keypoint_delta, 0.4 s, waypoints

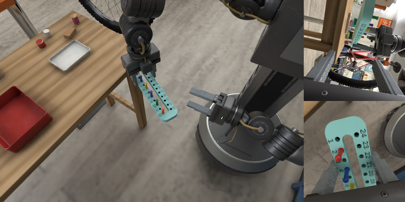R -48 537 410, 3 100 1, 87 -3 48, 59. L 111 546 329, -88 1 48, -1 -100 0, 70. Camera 612, -3 86 51, 100 4 0

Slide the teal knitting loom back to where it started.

R419493512530498483465501515 L499500500501499500500499500
